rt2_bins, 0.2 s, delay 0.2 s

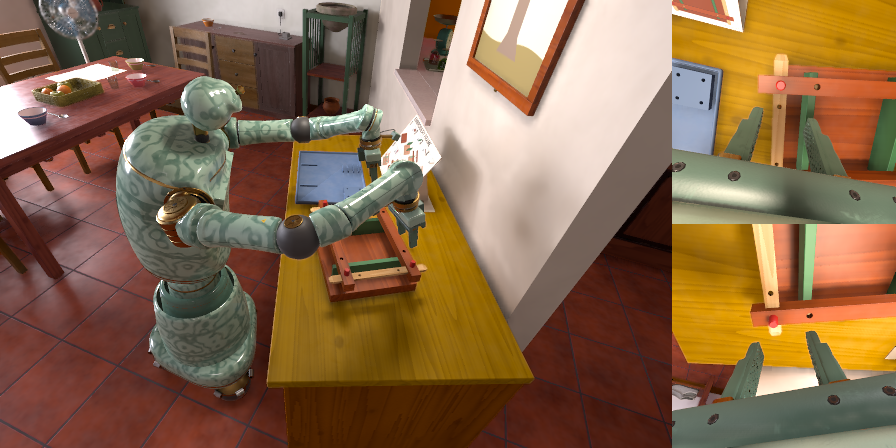R 691 -255 233, 25 5 -97, -25 97 -2, 48. L 662 52 234, 20 -2 -98, -9 -100 0, 46. Base. Camera 363 -918 851, 14 76 -64, 99 -13 6

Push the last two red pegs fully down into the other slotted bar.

0 116 132 133 128 128 128 0 116 127 132 129 127 128 0 128 128 128
